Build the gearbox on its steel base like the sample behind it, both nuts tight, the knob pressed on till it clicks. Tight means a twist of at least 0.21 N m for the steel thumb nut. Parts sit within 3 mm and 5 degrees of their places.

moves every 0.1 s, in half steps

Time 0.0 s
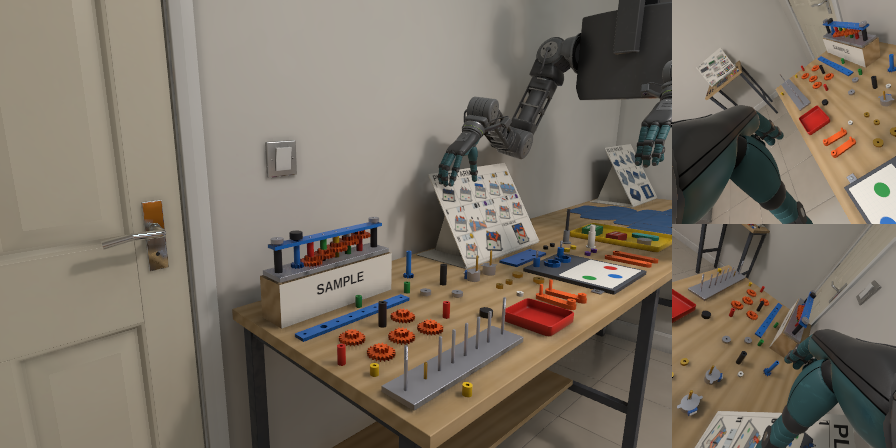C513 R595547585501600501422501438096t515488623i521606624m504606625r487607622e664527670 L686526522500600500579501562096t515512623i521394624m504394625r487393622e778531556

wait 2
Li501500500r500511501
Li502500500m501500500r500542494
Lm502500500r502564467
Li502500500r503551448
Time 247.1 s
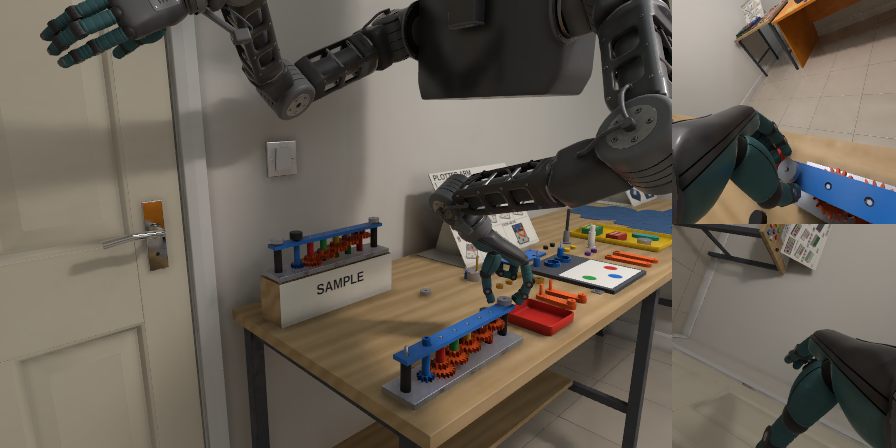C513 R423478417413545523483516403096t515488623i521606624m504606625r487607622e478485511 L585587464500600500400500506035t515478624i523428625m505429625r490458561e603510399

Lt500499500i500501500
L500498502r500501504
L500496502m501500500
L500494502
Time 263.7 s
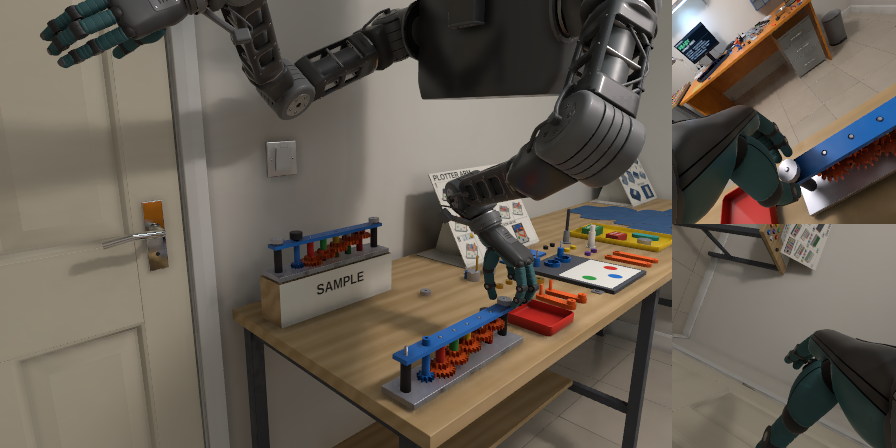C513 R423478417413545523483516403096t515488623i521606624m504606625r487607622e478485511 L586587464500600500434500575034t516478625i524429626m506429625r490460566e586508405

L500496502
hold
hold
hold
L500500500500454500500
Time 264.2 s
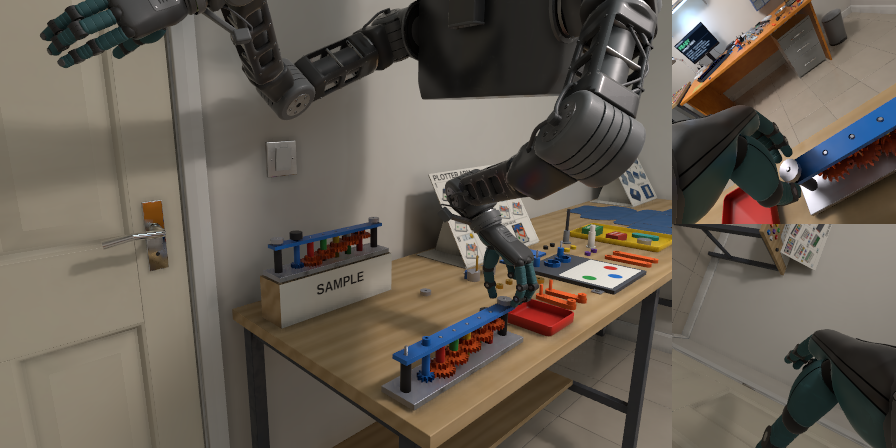C513 R423478417413545523483516403096t515488623i521606624m504606625r487607622e478485511 L586586464500600500434500575034t516478625i524429626m506429625r490460566e586508405

L500500498500408500500
L501500496500386498500
L500502498500386498500
L500502500500386500500
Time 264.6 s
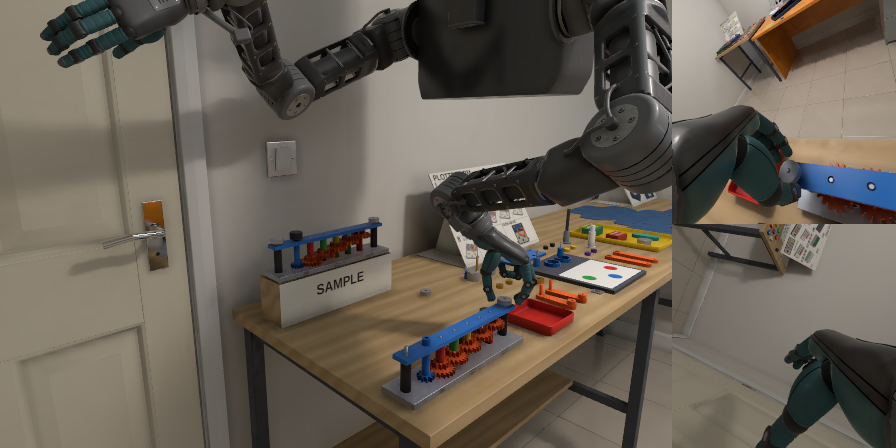C513 R423478417413545523483516403096t515488623i521606624m504606625r487607622e478485511 L586586464500600500401500513034t516478625i524429626m506429625r490460566e601510399

L500500500500386500500
L500500498500386500500
L498500498500386500500
L500500498500386502500
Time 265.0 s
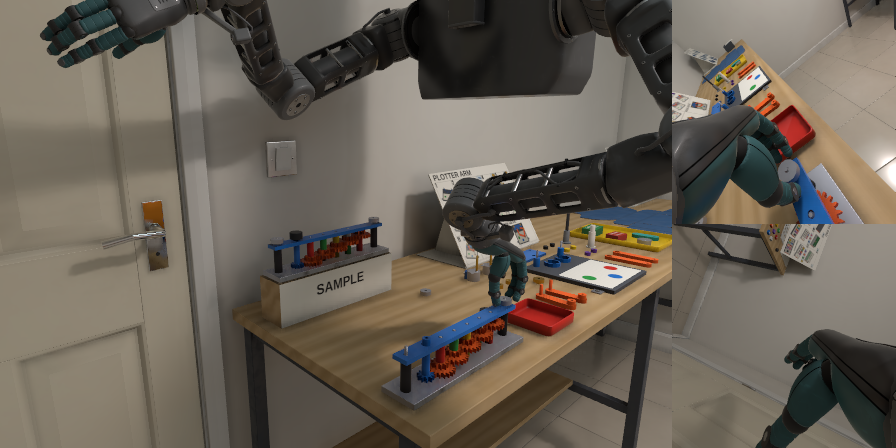C513 R423478417413545523483516403096t515488623i521606624m504606625r487607622e478485511 L585586464501600499424500435034t516478625i524429626m506429625r490460566e622507394

L500498500502394502500
L500486500502432502500
L497472505500472502500t500501500i500498500m500498501
L490458519500486502500
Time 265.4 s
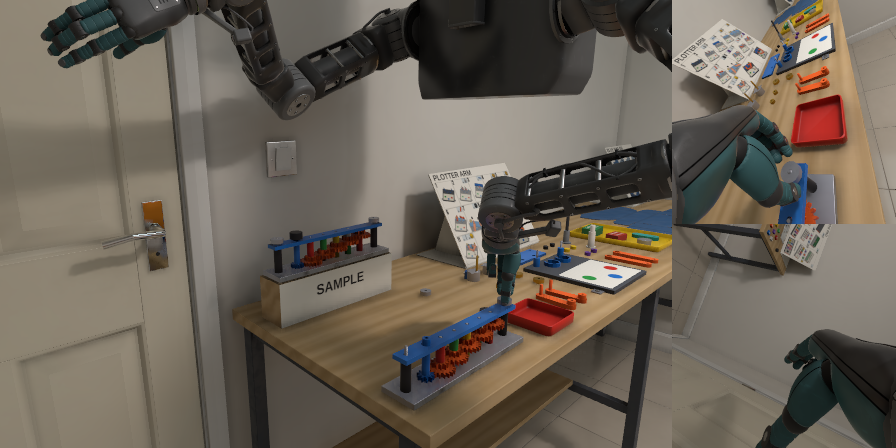C513 R423478417413545523483516403096t515488623i521606624m504606625r487607622e478485511 L585584465500600500466500406035t515478625i524428626m506428625r490460566e637502392

L485456534500480502500i500499500m500499500
L475478561500476500500
L464508586502476500500
L457528600502474500500
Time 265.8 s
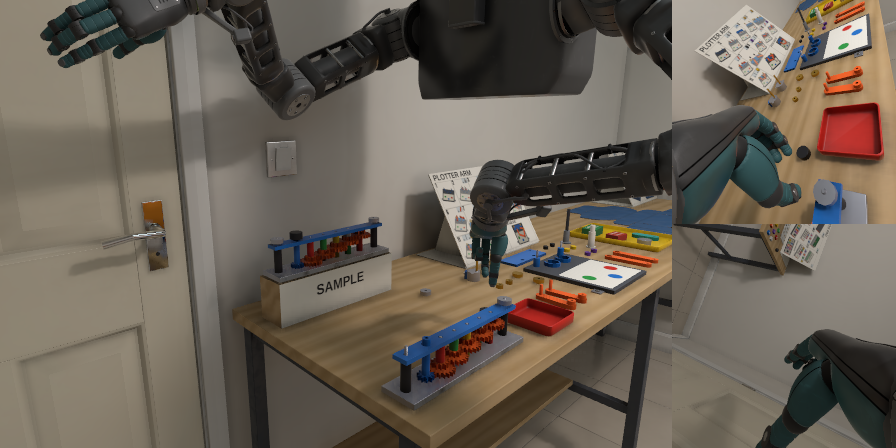C513 R423478417413545523483516403096t515488623i521606624m504606625r487607622e478485511 L580579476500600500481500402037t515479625i524427626m506427625r490460566e634507395

L458534597500474500500
L458536596500474500500
L456538596500474502500
L458538596500474502500
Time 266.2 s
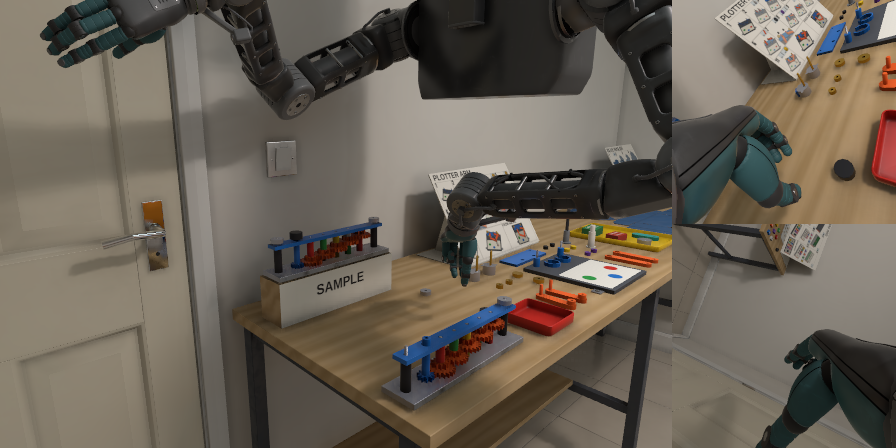C513 R423478417413545523483516403096t515488623i521606624m504606625r487607622e478485511 L571587496501600500500500400037t515479625i524427626m506427625r490460566e627520409

L460536595500474502500
L459536593500474502500
L462536588500474500500
L468532577500474500500
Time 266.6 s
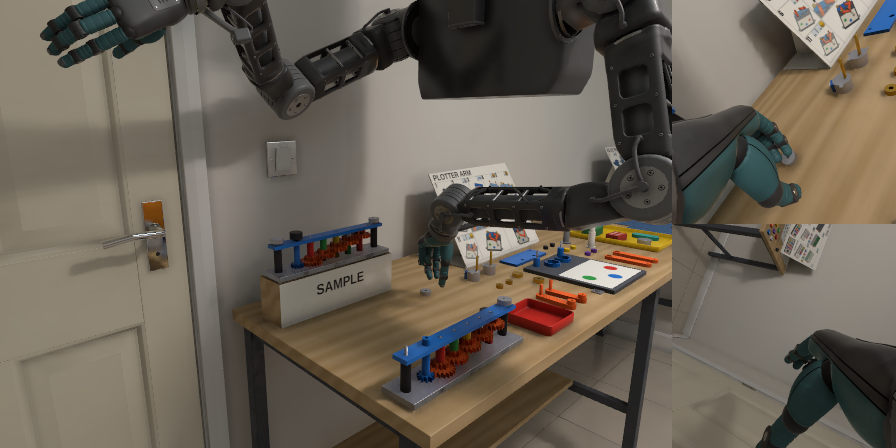C513 R423478417413545523483516403096t515488623i521606624m504606625r487607622e478485511 L562595516501600500519500402037t515479625i524427626m506427625r490460566e622530426

L475528561500476502500
L484526538500482502500
L492524520500488500500
L495516507
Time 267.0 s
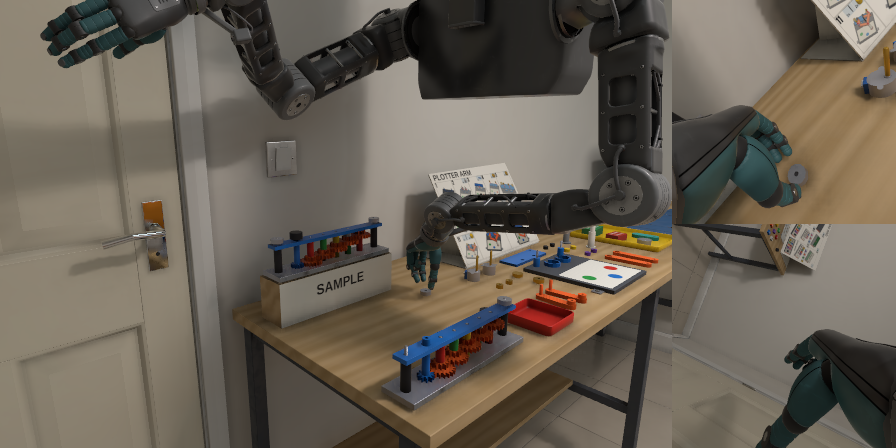C513 R423478417413545523483516403096t515488623i521606624m504606625r487607622e478485511 L558601525501600500532500405037t515479625i524427626m506427625r490460566e622533437

L498506502500498502500
hold
hold
L502510498
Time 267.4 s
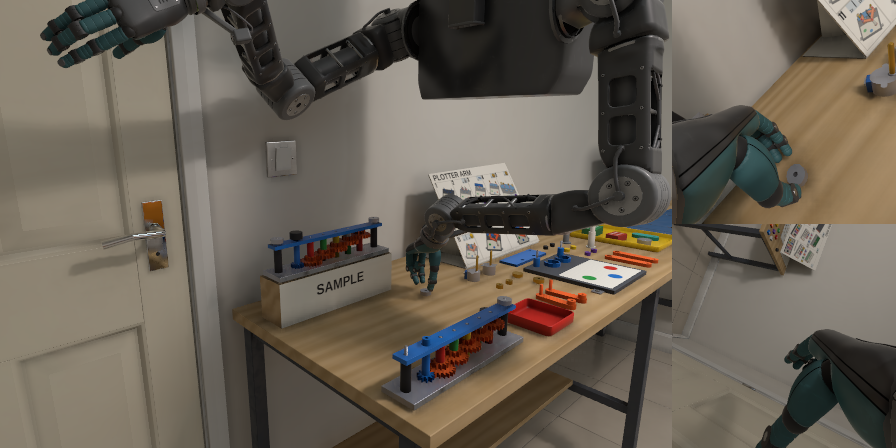C513 R423478417413545523483516403096t515488623i521606624m504606625r487607622e478485511 L558601525500600500533500406037t515479625i524427626m506427625r490460566e622533438

L503520497
L503524497
L502520500
L500512500
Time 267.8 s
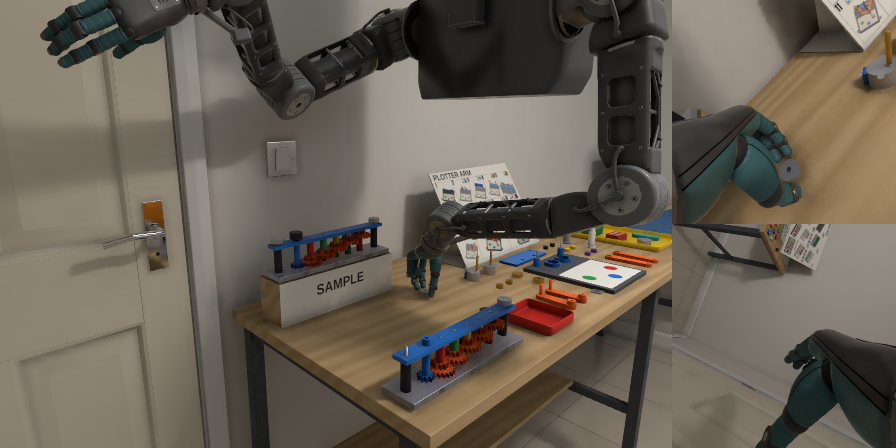C513 R423478417413545523483516403096t515488623i521606624m504606625r487607622e478485511 L558606525500600500533500406037t515479625i524427626m506427625r490460566e622533438

hold
hold
Lt500494500i500506500m500506500
Lm500510500
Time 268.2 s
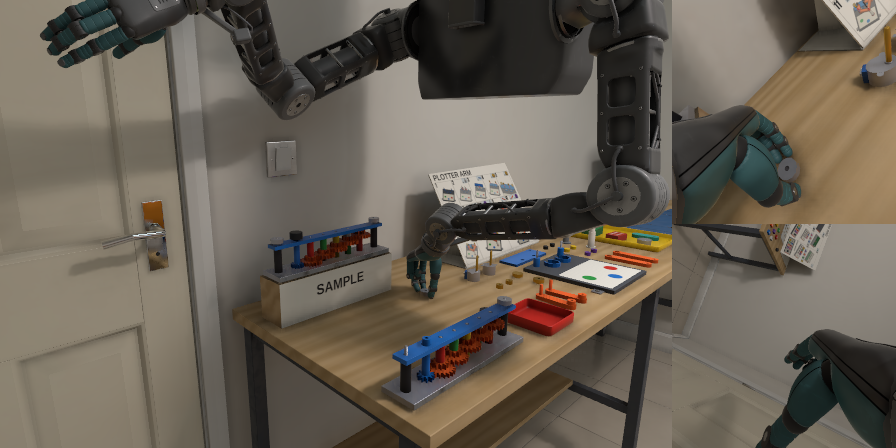C513 R423478417413545523483516403096t515488623i521606624m504606625r487607622e478485511 L558606525500600500533500406031t515476625i524430626m506430625r490460566e622533438

Li500506500m500505500
Lt500495500i500506500m500505500
Lt499498500i500502500m500501500
Lt500496499i499503499m500503499
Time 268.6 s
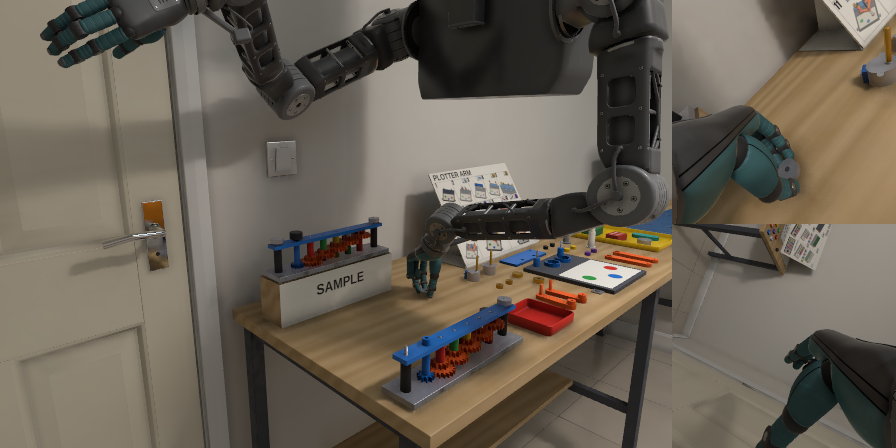C513 R423478417413545523483516403096t515488623i521606624m504606625r487607622e478485511 L558606525500600500533500406023t515473625i524434626m506436626r490460566e622533438

Lt501491497i499504498m500504498r500500497
L500502500t501490497i499505498
Lt501492498m500504499
Lr500500497
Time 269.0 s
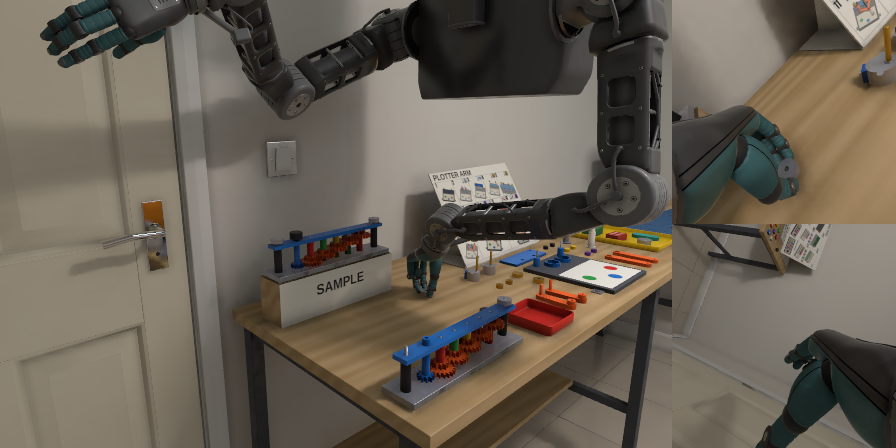C513 R423478417413545523483516403096t515488623i521606624m504606625r487607622e478485511 L558606525500600500533500406021t515472624i524435625m506437625r490460563e622533438

hold
Lr500500497
hold
Lt500492498r500499497
L500498500
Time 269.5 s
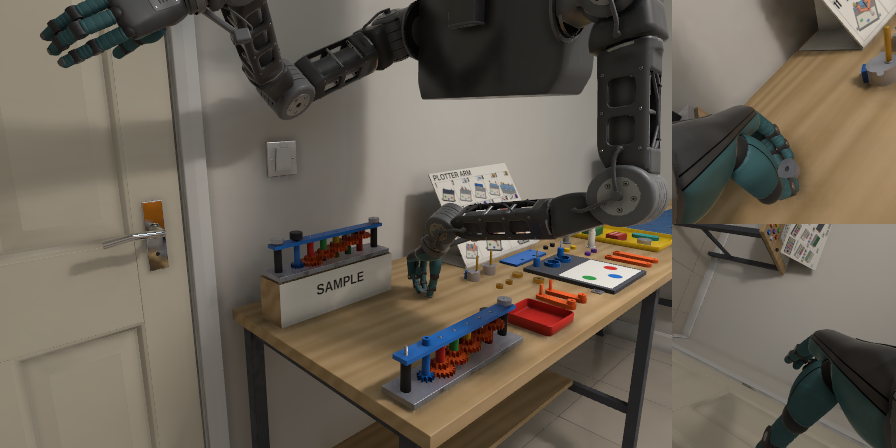C513 R423478417413545523483516403096t515488623i521606624m504606625r487607622e478485511 L558606525500600500533500406021t516472624i524435625m506437625r490459559e622533438

L499490494500498500500
L497482486500496500500r500499499
L491478467500492500500
L484476448500488500500
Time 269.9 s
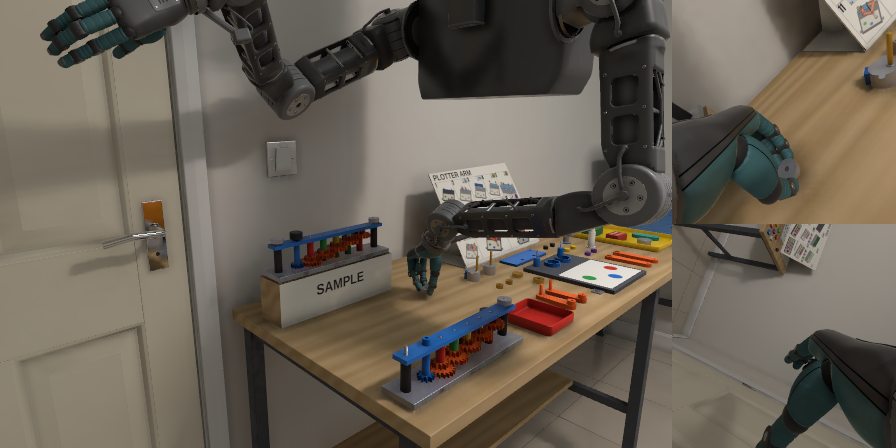C513 R423478417413545523483516403096t515488623i521606624m504606625r487607622e478485511 L558603522500600500536500407021t515472624i524435625m506437625r490458557e624532436

L479474425500486498500
L474472410500486498500
L471472398500488500500
L470472392500488500500
